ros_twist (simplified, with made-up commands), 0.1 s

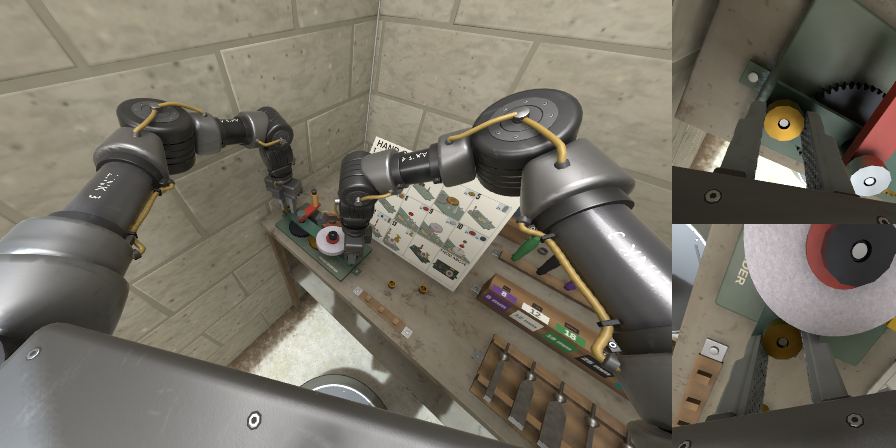R 484 47 67, 0 0 -100, 99 15 0, 27. L 629 292 66, 0 0 -100, -24 -97 0, 28. Base. Camera 126 17 617, 64 14 -76, 21 -98 0

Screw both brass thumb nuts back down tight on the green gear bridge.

right_twist: {linear: {x: 0.000, y: 0.000, z: 0.000}, angular: {x: 0.01, y: 0.00, z: -1.90}}
right_gripper: {position: 0.000}
left_twist: {linear: {x: 0.007, y: 0.005, z: -0.002}, angular: {x: -0.01, y: 0.00, z: -1.89}}
left_gripper: {position: 0.000}
cmd_vel: {linear: {x: 0.000, y: 0.000}, angular: {z: 0.00}}
